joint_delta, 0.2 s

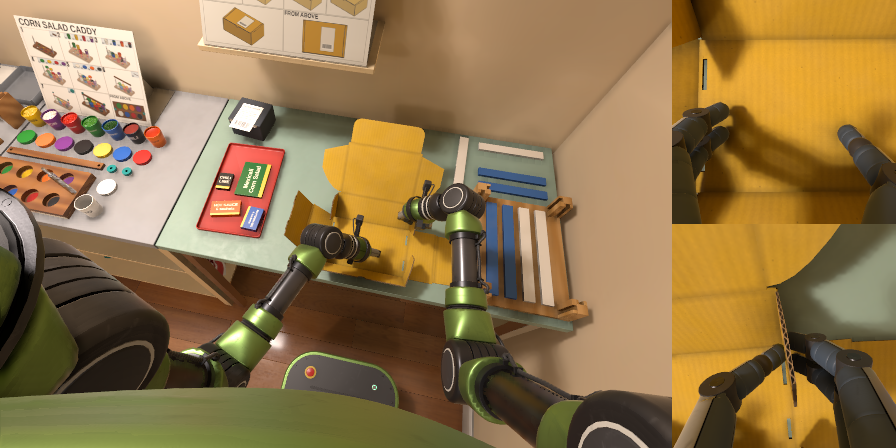R joints -5 9 86 39 -79 87, 574 -110 55, 25 0 -97, 0 -100 0, 0, tips 0 -5 145, 12 8 146, -12 10 147. L joints -20 -8 97 36 -60 85, 478 38 21, 44 0 -90, -9 -100 -4, 99, tips 0 59 145, 12 -57 147, -12 -58 146. Torso joints 755. Base. Camera 94 13 891, 45 10 -89, 21 -98 0

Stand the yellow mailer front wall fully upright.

R492414572508582433500t500524485i500482491m500479489 L497503487492507502499t500499501i500500500m500502501 B500500500
